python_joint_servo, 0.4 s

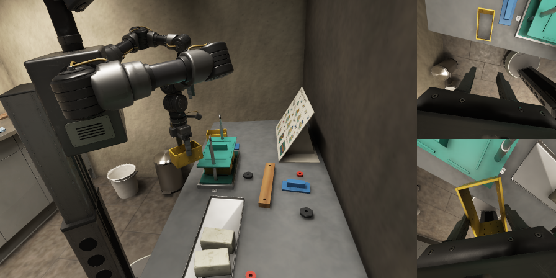R joints 92 -8 -110 116 -71 -7 22, 331 15 1009, 0 0 -100, 18 -98 0, 73. L joints 112 53 -121 99 -76 11 -79, 508 430 1116, 0 0 -100, -54 -84 0, 46. Torso joints 886. Base. Camera 173 -882 1486, 26 86 -44, 93 -35 -13
right.servo_j([1.600, -0.148, -1.913, 2.017, -1.247, -0.116, 0.388])
right.gripper.move(0.073)
left.servo_j([1.960, 0.923, -2.105, 1.728, -1.320, 0.196, -1.379])
left.gripper.move(0.046)
torso.move(0.886)
base.move(0.000, 0.000, 0.000)

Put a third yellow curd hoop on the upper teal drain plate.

right.servo_j([1.657, -0.203, -1.914, 1.615, -1.212, 0.073, 0.595])
right.gripper.move(0.069)
left.servo_j([1.956, 0.921, -2.105, 1.729, -1.316, 0.193, -1.375])
torso.move(0.888)
